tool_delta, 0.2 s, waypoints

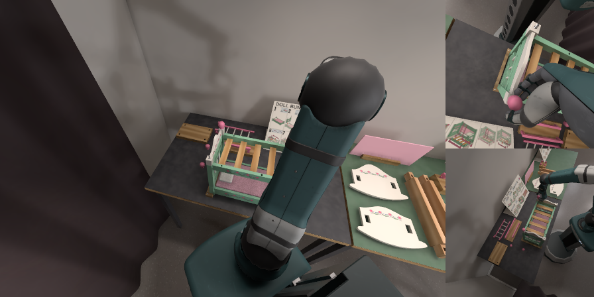R 341 551 513, 37 80 47, -49 60 -63, 33, tips 15 23 124, 21 71 125, 4 71 125. Base. Camera 895, 0 77 64, 100 0 0

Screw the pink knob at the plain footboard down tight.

R500503502500502502490t500505500i500496500m500495500 B500500501
